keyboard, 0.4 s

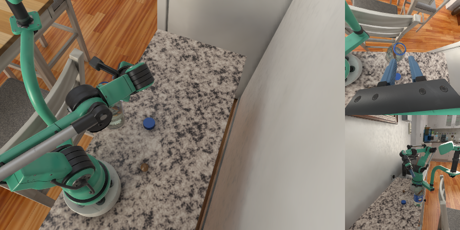R -110 484 351, -40 79 47, 23 -41 88, 25. Camera 1534, 5 87 49, 100 -6 0

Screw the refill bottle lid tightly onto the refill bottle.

> d10 r1 s5 k1 q10 l13 z3
